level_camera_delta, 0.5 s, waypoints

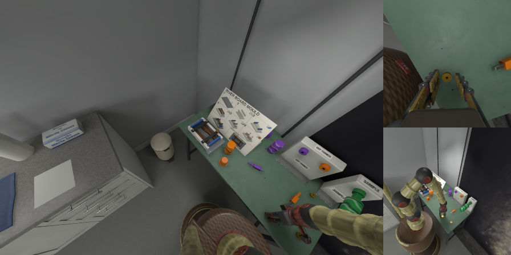R 449 853 -14, -1 100 0, 97 1 24, 44. Base. Camera 878, 0 83 55, 100 0 0

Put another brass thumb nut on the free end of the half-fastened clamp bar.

R500499500500500500460 B500500500
